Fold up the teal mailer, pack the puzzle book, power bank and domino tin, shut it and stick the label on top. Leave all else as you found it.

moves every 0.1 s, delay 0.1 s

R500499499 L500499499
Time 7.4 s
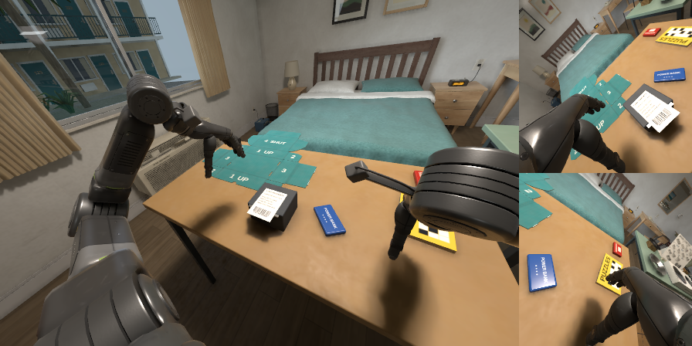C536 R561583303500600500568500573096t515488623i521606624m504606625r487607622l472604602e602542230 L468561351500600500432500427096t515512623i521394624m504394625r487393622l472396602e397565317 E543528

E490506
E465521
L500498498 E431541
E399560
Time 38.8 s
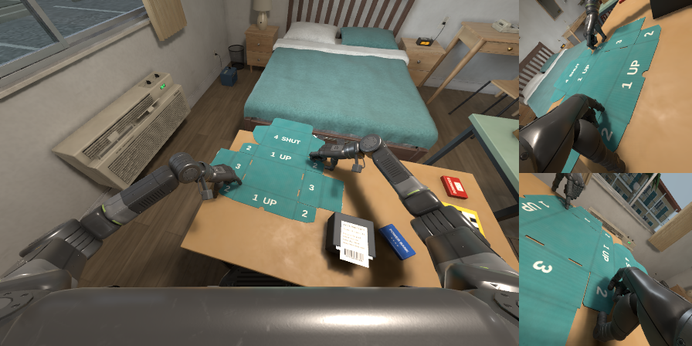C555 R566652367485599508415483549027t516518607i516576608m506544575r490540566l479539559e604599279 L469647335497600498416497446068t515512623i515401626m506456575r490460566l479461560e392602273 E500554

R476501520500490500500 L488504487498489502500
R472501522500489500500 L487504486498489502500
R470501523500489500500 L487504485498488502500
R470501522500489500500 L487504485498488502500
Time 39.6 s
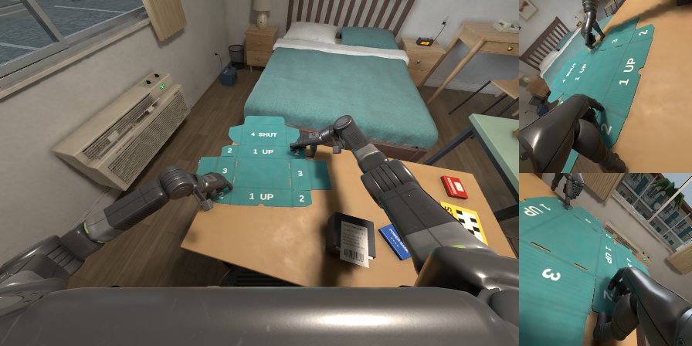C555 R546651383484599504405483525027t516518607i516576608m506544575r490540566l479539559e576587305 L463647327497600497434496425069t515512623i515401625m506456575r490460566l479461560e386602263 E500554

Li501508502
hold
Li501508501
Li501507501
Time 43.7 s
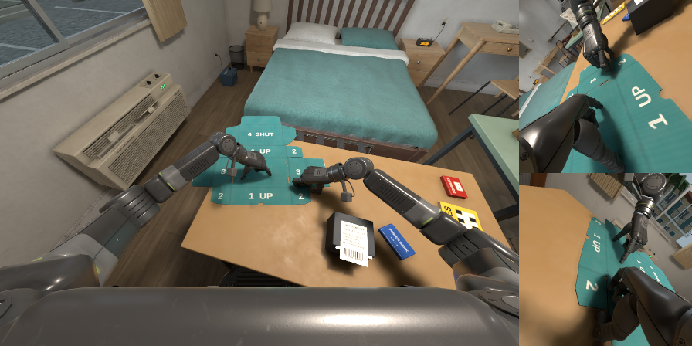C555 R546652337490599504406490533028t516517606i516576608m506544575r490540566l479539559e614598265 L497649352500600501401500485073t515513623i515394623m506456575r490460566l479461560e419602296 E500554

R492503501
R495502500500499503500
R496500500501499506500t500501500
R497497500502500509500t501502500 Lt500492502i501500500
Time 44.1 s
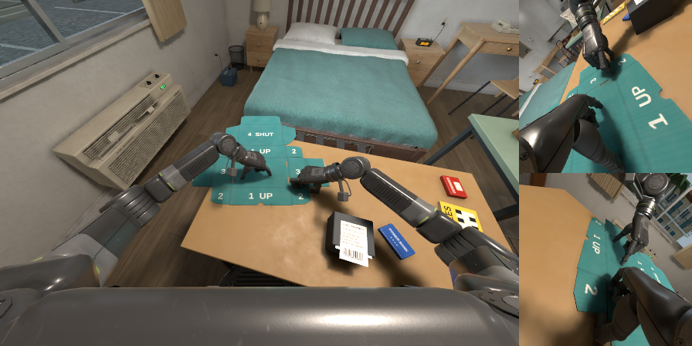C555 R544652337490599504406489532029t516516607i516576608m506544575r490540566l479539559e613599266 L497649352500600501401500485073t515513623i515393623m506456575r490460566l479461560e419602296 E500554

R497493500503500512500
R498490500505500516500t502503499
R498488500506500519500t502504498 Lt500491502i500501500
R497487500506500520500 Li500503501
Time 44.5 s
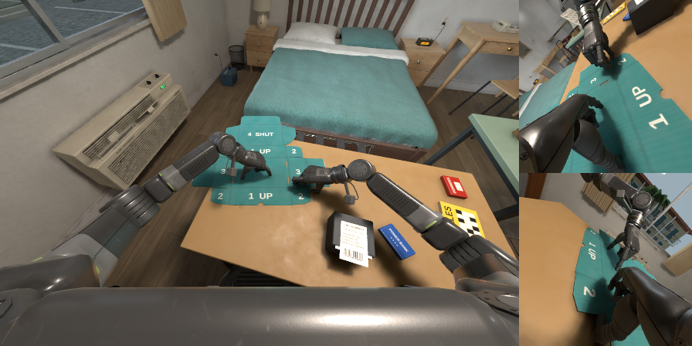C555 R543649337474596509409473531030t515515608i516576608m506544575r490540566l479539559e614600261 L497649352500600501401500485074t515514622i516394623m506456575r490460566l479461560e419602296 E500554

R495486500506500518500t502504498 L497514498i500505502
R492485500504501513500t501504498 Lt500492502i500507503
R488485500502501508500t501504498 Lt499494501i500509503
R483484501 Lt500494501i501510503
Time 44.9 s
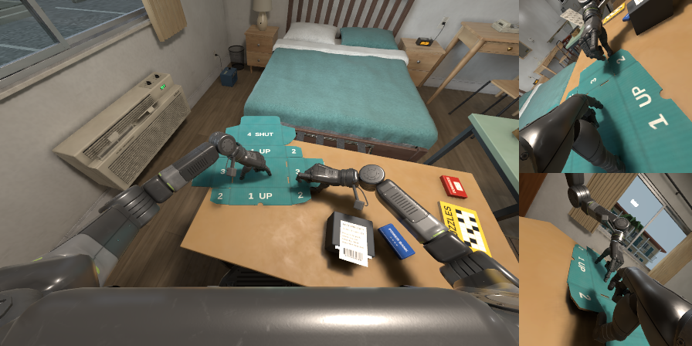C555 R543643337453587517418450528028t516517606i516576608m506544575r490540566l479539559e613604255 L496649352500600501401501485074t515514622i515394623m506456575r490460566l479461560e418602296 E500554

R480486501t501502499 Lt500494501i501510502
R476488501
R474490500t501499501e498500508 Li501511503
R472494498t500497502e497501507 Li501512503
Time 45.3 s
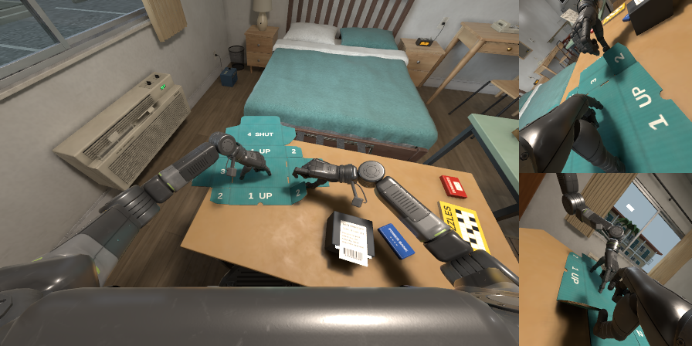C555 R537635337451585518420448528023t517522604i516576608m506544575r490540566l479539559e613603256 L496649352501600501401501485074t515514622i515395623m506456575r490460566l479461560e418602296 E500554

R470498496t500496502 Li501514504
R467502494499499499500t500494502 Lt500493502
R466506494498500496500t501493502
R467509496497500491500
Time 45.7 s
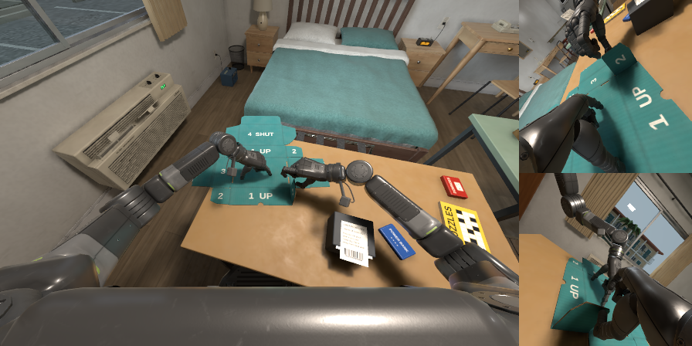C555 R526633335451586516419448528026t516519606i516576608m506544575r490540566l479539559e612604259 L497649352501600501401501485074t515515622i515395624m506456575r490460566l479461560e419602296 E500554

R469514496495500486500 Lt500492502
R473519496494500483500 Lt500492502
R477522497495500483500
R483523499496501485500
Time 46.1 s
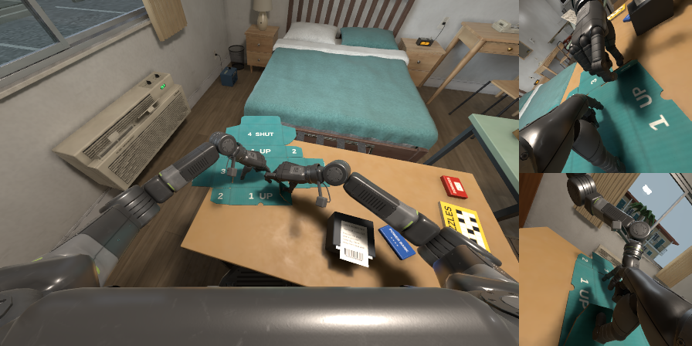C555 R514639333467594510411466530029t517516607i516576608m506544575r490540566l479539559e606604269 L497649352501600501401501485074t515515622i515396624m506456575r490460566l479461560e419602295 E500554

R487521501496501488500t500501500
R492517502
R497504501499498497500t500503500i501496500
R502477499499495496500t500505500i501495500
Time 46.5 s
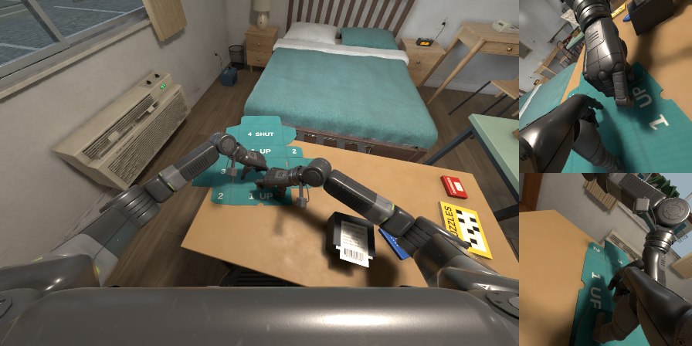C555 R509648332484599505407483532029t517516607i516576608m506544575r490540566l479539559e599607275 L497649352501600501401501485073t515514622i515396624m506456575r490460566l479461560e419602295 E500554

R510454498499492494500t500506500i500495500 Lt499494501
R524451494499490493500i500496500
R538464490498489492500
R551484490497489492500
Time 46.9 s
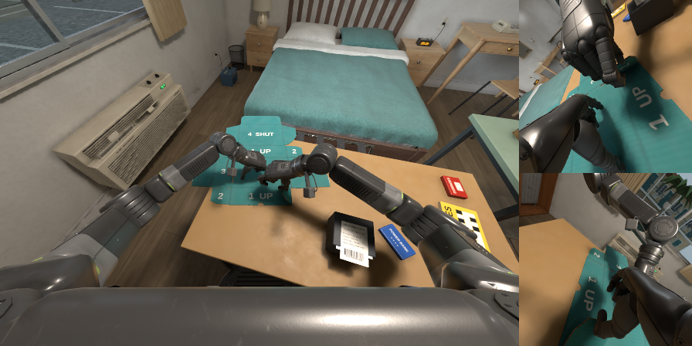C555 R514634330491600503403490523021t516522607i517571608m506544575r490540566l479539559e603599280 L497649352501600501401501485073t515514622i515396624m506456575r490460566l479461560e419602295 E500554

R551498493498491493500t500501500
R532503496498494496500t500497499i500499499
R511502499t500504498i501493497m500500498r500501499l500501499
Rt500502500i500499500m500500499r500500501l500501500
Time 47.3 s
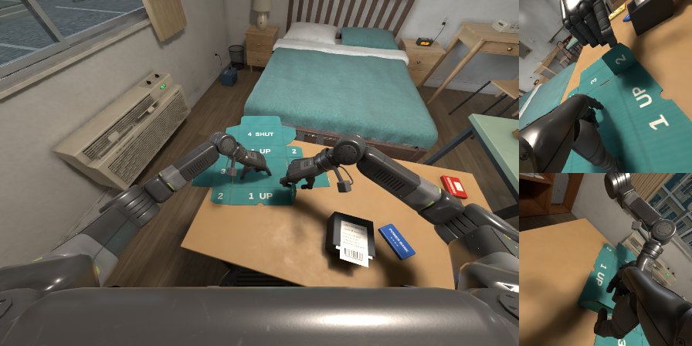C555 R532630326500600500401500511019t516523607i517569608m506544575r490540566l479539559e613591276 L497649352501600501401501485073t515514622i515396624m506456575r490460566l479461560e419602296 E500554

R499500502t501505499i501496499m500500499r500500499
Rt500500501i499503501m500500501r500500501l500500501
hold
hold
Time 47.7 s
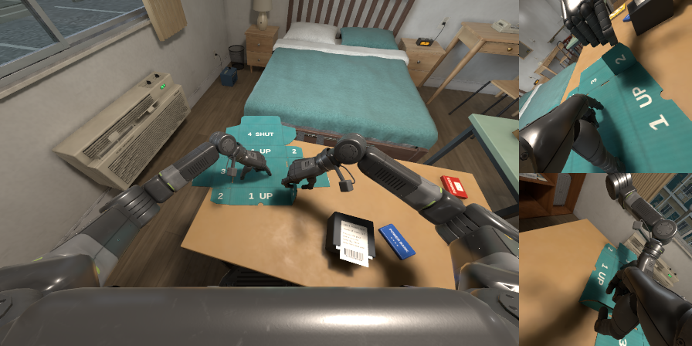C555 R532631326500600500400500510014t517526606i518566607m506544573r490540565l479540559e613591276 L497649352501600501401501485073t515514622i515396624m506456575r490460566l479461560e419602295 E500554

hold
Li500513503
Rt501502500i500499501
R500509500t501502499i500499500
R501519497t501509497i501492497m500500498r500500498l501500498 Lt499493502
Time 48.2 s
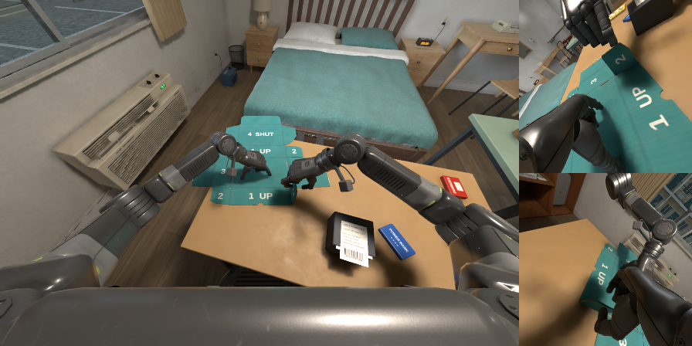C555 R532631326500600500401500510016t517525607i517568608m506544574r490540566l478539560e613591276 L497649352501600501401501485073t515515622i515396624m506456575r490460566l479461560e419602295 E500554

R501523497t500503500i500496500m500500501r499500500l501500500
R501519500t500503501i500496501m500500501r500500501
R499512501t500500501i500498501m500500501r500500501l500500501 Li501512503
Rt500501500i500498500
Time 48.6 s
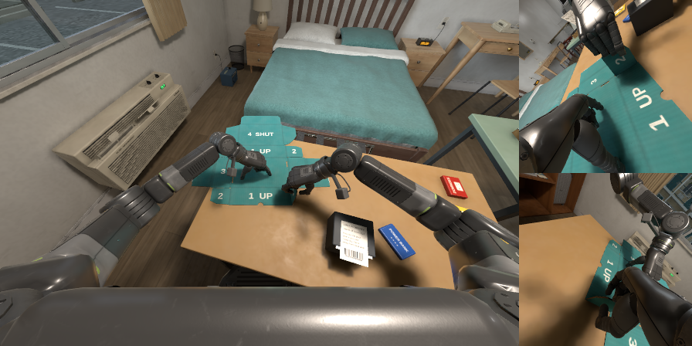C555 R533638325500600500401500510008t517530606i518564608m506543572r490540566l479539559e613594274 L497649352502600501401502485074t514515622i515397624m506456575r490460566l479461560e419602295 E500554

Rt500502500i500495500
R500504501t500504500
Ri500495500 Lt500493501
Rt500503500i501495500
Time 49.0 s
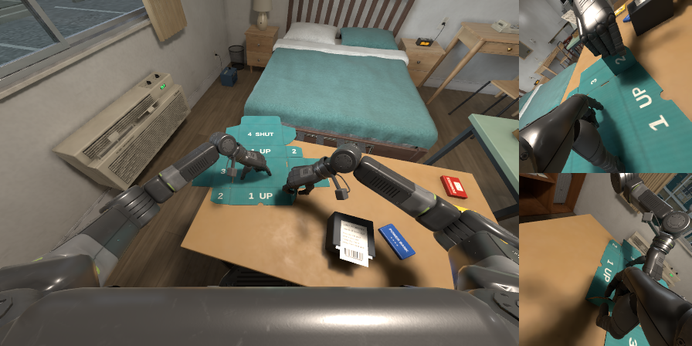C555 R533639325500600500401500510003t517533607i518559608m506543571r490540566l479539560e613594274 L497649352501600501401502485073t514515622i515397624m506456575r490460566l479461560e419602296 E500554

Rt500503500i501495500 Li502512503
Ri501495500 Lt500493502
Rt500502500i500495500 Lt500492502
Rt500503500
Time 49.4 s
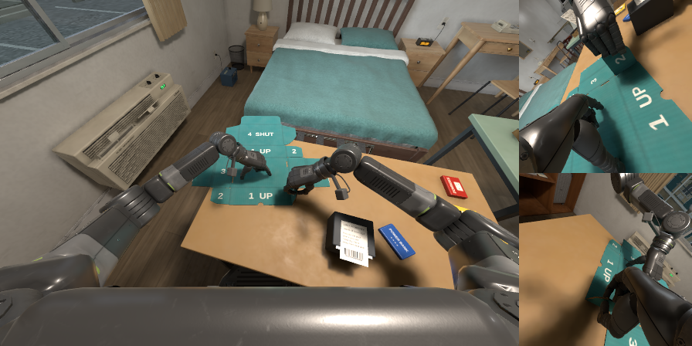C555 R533639325500600500401500510000t517536607i519554608m506543571r490540566l479539560e613594274 L497649352501600501401501485073t515515621i515396624m506456575r490460566l479461560e419602296 E500554

R500502502t500500499i500498499
R499498506498501499500t501511493i502490493m500501501r500500498l500500498
R498494512496501500500t503520486i504483485m500500498r500500497 Lt500492502
R498491517495500500500t504524483i505479482m500500497r500500497l501500497
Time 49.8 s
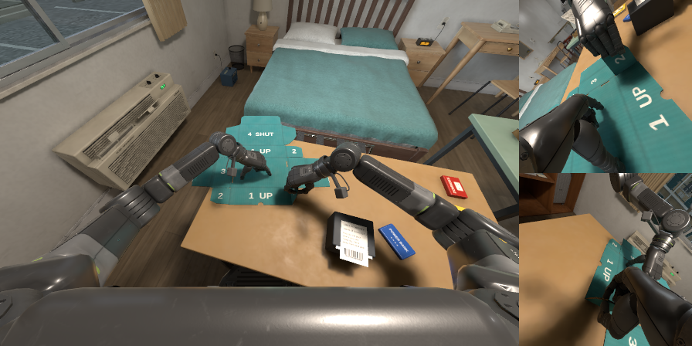C555 R532638326500600498401500511000t518537606i520552608m506544572r490540565l479539559e612594274 L497649352501600501401501485073t515515622i515396624m506456575r490460566l479461560e419602296 E500554

R498490520495500500500m500500497r500500497
R499491524495500500500t504523484i505478482m500500497r500500497l501501498
R499493526494500500500m500500497r500500497l501500498
R498497527494500499500m500500497r500500497l500500498 Lt499494501
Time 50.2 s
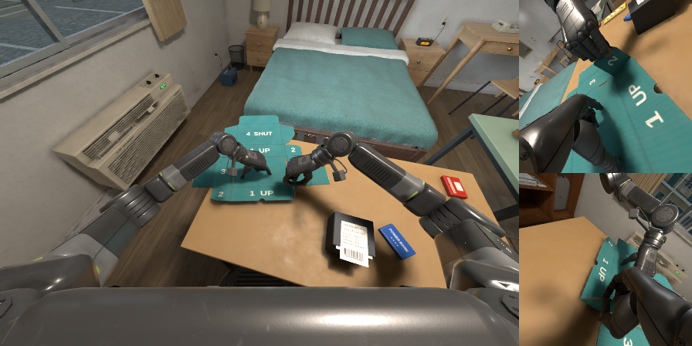C555 R532635333499600490401500510000t517538606i519552608m506544568r490540562l479540556e608594281 L497649352501600501401501484072t515514622i514396624m506456575r490460566l479461560e419602296 E500554

R499502527494501499500
R500507526495501499500m500500497r500501497l500500498 Li504512503
R501512525495501499500 Lt500494501
R501516524494500499500m500501498r500501498l500501498 Li505512503
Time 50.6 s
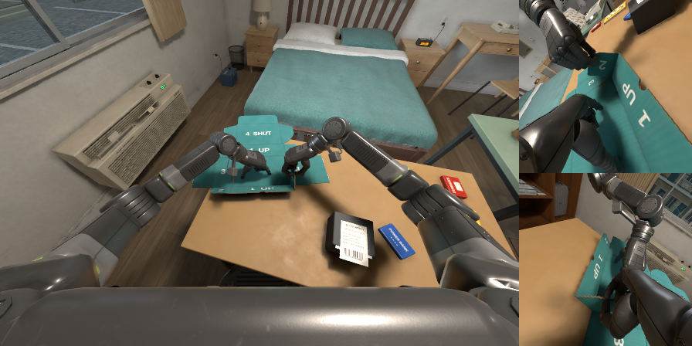C555 R531634343499598482401501510000t516538605i519552608m506544565r490540559l479540554e600593289 L497649352500600502401501484071t514513622i513396624m506456575r490460566l479461560e419602296 E500554

R501518521494500499500
R500520517495500499500m500501499r499501499 Lt501494501i505512503
R501521512496500499500
R501523507r500501499l500501499 Lt500494502
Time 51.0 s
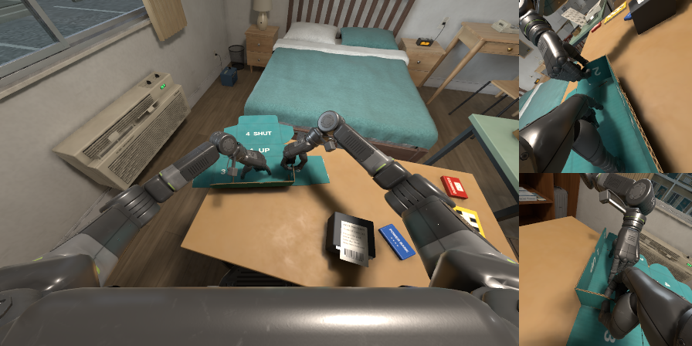C555 R531638351498597475401501510000t517538605i519552608m506545563r490541557l478541552e592592296 L497648352500600501401501484071t515513622i515396624m506456575r490460566l479461560e419602295 E500554

R501521503
R501515499
Rr499501499
Lt499494501
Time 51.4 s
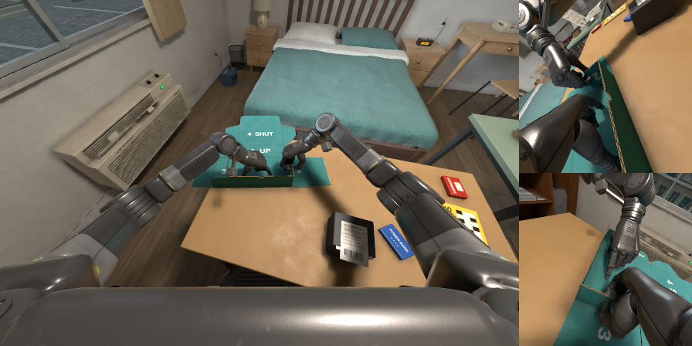C555 R531642353498597474401501510000t516538605i519552608m506545563r490542556l478542551e588592298 L497648352501600501401501484072t515513622i517397624m506456575r490460566l479461560e419602295 E500554

Li501512503
hold
Li500512503
hold
hold
Li499512503
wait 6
Li499512502
hold
R502505496t503516491i503485489
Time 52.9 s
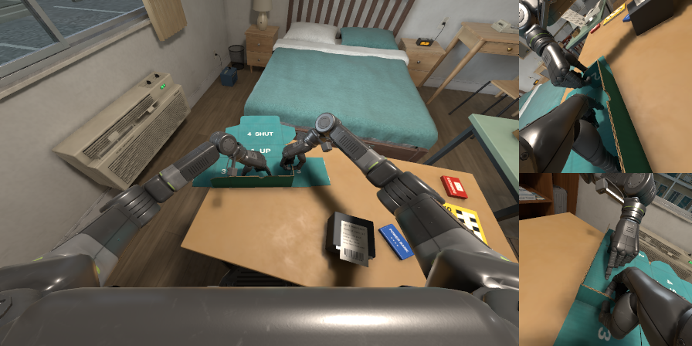C555 R531642354499597474401501510000t516538605i519552608m506545563r489543556l478542551e588592298 L497648352501600501401501485071t515513622i516397625m506456575r490460566l479461560e419602296 E500554

R503493493501499499500t501504498i501496498
R504483489502498499500t500499500i500501500 Lt501494502
R502481484504498499500t500498500
R501484481506499500500t499497500i499502500e524497486 L495511498
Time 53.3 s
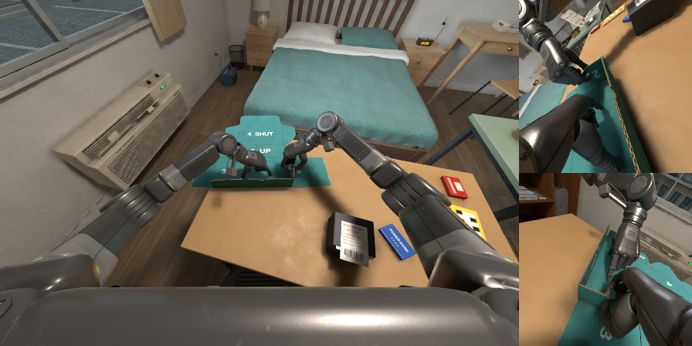C555 R532639351500597475400502509000t517537605i520552608m506545563r489543556l478542551e591592296 L497648351501600501401501485072t515513622i515397624m506456575r490460566l479461560e419602295 E500554

R500490479506500500500t500497500i500502500 L495497498t501494502
R499490481505501501500t500497500i500503500 L495483499500497500500t501487503i500514503
R499481489505503503500t500492502i499511500m500499504r500498503l500500502 L496474503503490497500t501485502i501512499
R502474497504505506500t500487501i498516500m500500506r500498506l500499503 L498471505506483495500t500487497i500508492
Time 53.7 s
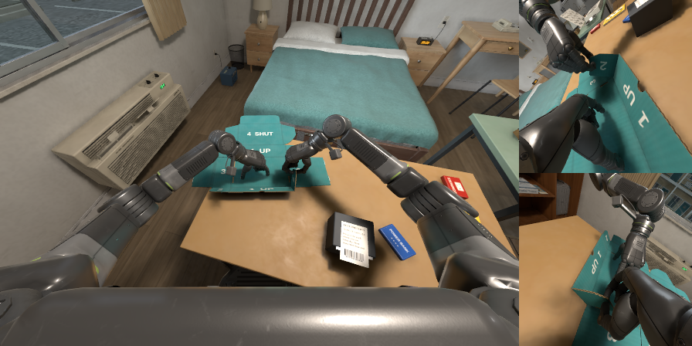C555 R532634343500599484400501509001t516534605i519555608m506545563r489543556l478542551e600591288 L496646350501600500401501484060t515507624i515407626m506456575r490460566l479461560e417601294 E500554

R510476501504505507500t498483502i497519500m500500506r500499505 L499473504507480495500t500490493i500506489
R519483503504506506500t499489501m500500506r500500503l501498505 L500474501507480495500t500491487i501508484
R525492504504506506500t499495500m500499505r501500502l501499503 L501477494507481495500t500490485i501509488
R527498505504506507500m500499504l500500503 L502479486507481495500t501488488i501510492
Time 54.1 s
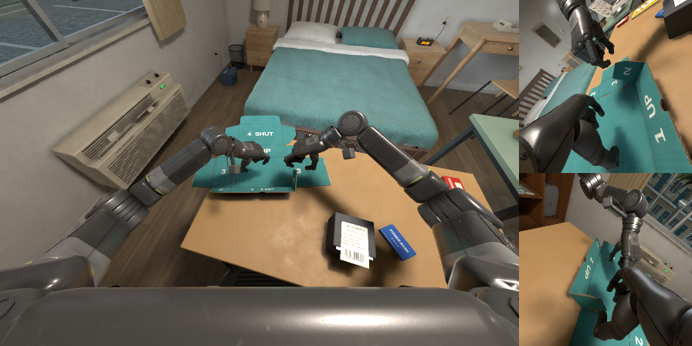C555 R537625343491599491402492517026t515518608i516574608m506544570r490541561l478540555e608590283 L496634353506599510409510459039t516491618i515419615m506456575r490460566l479461560e412602291 E500554

R528501504504506507500t501500499r500500502l500500502 L501483479507480494500t501487493i501509498
R528502504504506506500r500500502 L501487475507480494500i501505500
R528504504504506506500 L502488474508480494500t500497499i500505500
R527506504504506506500r500500502l501500501 L503488475508480495500i500503500
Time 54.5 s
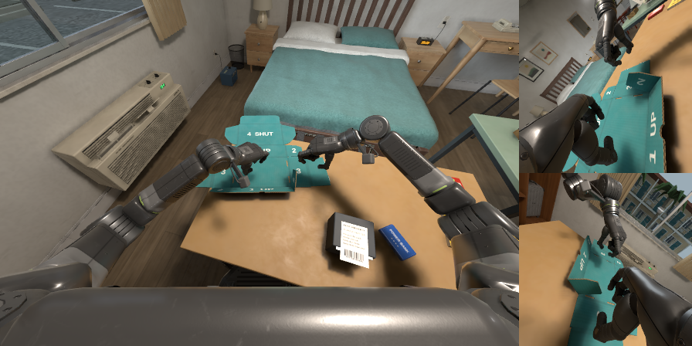C555 R548625346480598498405482524027t516517607i516576608m506543574r490541563l478540558e614590275 L497627346510597523426522437019t517477606i517430608m506456575r490460566l479461560e410609282 E500554

R526507504504506506500r500500502 L502488475507480495500t500501500
R525509504504505507500 L503490475507480495500t501498500
R525510504504505507500l500499501 L504495475507480495500t501496500
R524512504504506506500 L506500475507480495500t500495499i501506498m500500499r500500499l500500499
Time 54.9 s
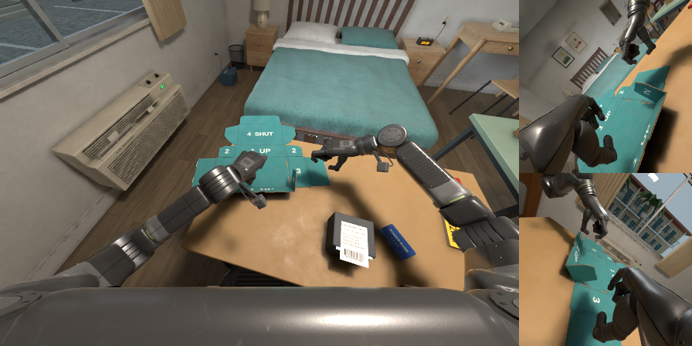C555 R559628348471596505409471531027t516517607i516576608m506543574r490540566l479540559e618591268 L498622336509593536449535422017t517476606i517433608m506457575r490460566l479461560e416619270 E500554

R521515504504506506500 L509507476507481495500t500501500i500501500m500500499r501500500
R518518503504506506500 L510512478507481495500t500498500i500503499r500500499e529517463
R513521502504506506500e498510489 L511516480507480495500t500500501i499497501m500500501r500500501e529513464
R509523502504506506500e495511490 L511518485507482496500
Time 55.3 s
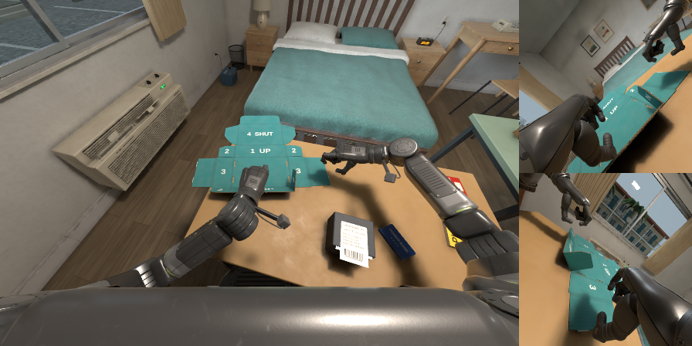C555 R568634350463592514416460536027t516517607i516576608m506543574r490540566l478539560e618594262 L502624327505588547476546415013t517474606i518435607m506457574r490460566l479461559e428628254 E500554

R505525502504506506500e492515491 L511525492505489497500l500500501
R502523501504505505500 L509528499
R499513501502503503500 L505519501
R499503501
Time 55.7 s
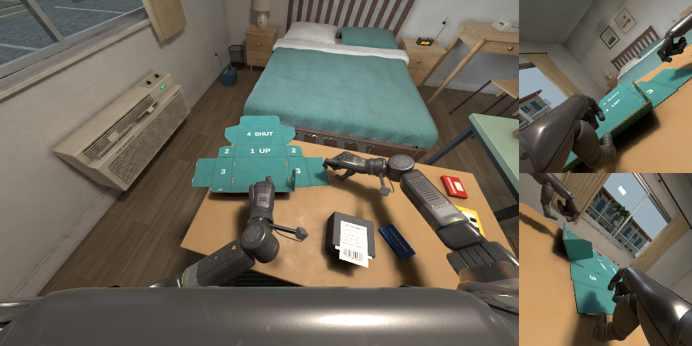C555 R571644351456587523423451540027t516517607i516576608m506543574r490540566l478539560e615600258 L506634323501585553493553415013t517473607i517433608m506457575r490460567l478461560e435630245 E500554

L499500501500500500500r500500499
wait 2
L499499500
R499499499 L498500501
hold
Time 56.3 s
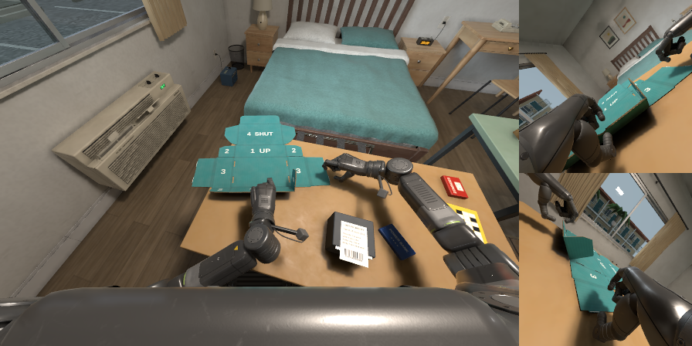C555 R571645351456587523423450541027t516517607i516576608m506543574r490540566l478539560e614601258 L507635323500585553493553415013t517473607i517433608m506457575r490460566l478461560e435631245 E500554

R499499499 L498500501
hold
hold
L499500502t500499500i500501500
L500506508t500498499i500502499
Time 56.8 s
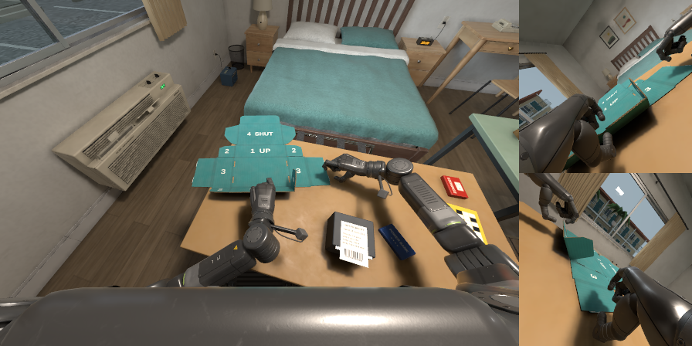C555 R571645351456587523423450541027t516517607i516576608m506543574r490540566l478539560e615600258 L506636323500585553493553415013t517473607i517433608m506457575r490460566l478461560e435630245 E500554

L501512515t501492497i501507497m500500497r500500498l501499498
L501515517t501496500i501505500m500500499r500500501l501500500
L500514515r500500501
L499509509t500500502i500503502m500500502r500500501
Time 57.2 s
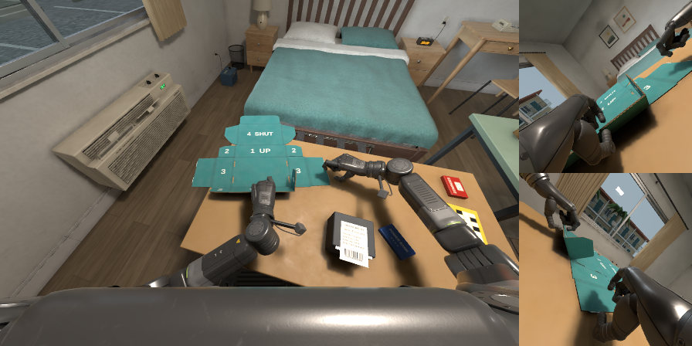C555 R571645351456587523423450541027t516517607i516576608m506543574r490540566l478539560e615600258 L507641329500585553493553415005t518467605i518438607m506457573r490460566l479461559e435630247 E500554

Lt500499501
Lt500498500
Lt500497498i501505498m500500499r500500499l500500499
Lt501489494i502512494m500500497r500500497l500500498
Lt500497500i501505500m500499500r499500500l500499500
